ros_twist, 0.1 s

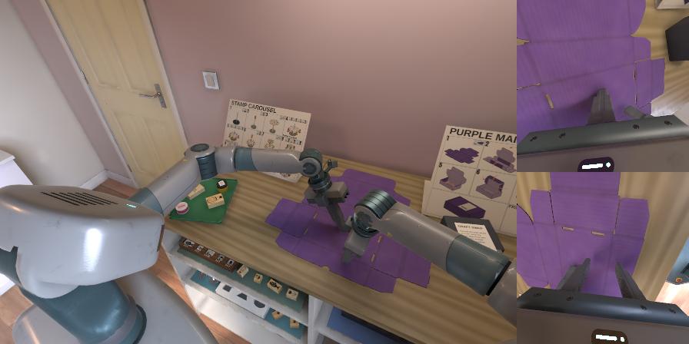R 592 -97 37, 19 21 -96, -97 -8 -21, 61. L 674 -36 17, 6 -46 -89, 9 -88 46, 0. Base. Camera 75 -257 755, 57 54 -62, 63 -77 -10

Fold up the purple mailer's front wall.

right_twist: {linear: {x: -0.199, y: -0.022, z: 0.017}, angular: {x: -0.27, y: -0.16, z: -0.04}}
right_gripper: {position: 0.064}
left_twist: {linear: {x: -0.136, y: -0.013, z: 0.002}, angular: {x: 0.00, y: 0.00, z: 0.00}}
left_gripper: {position: 0.000}
cmd_vel: {linear: {x: 0.000, y: 0.000}, angular: {z: 0.00}}
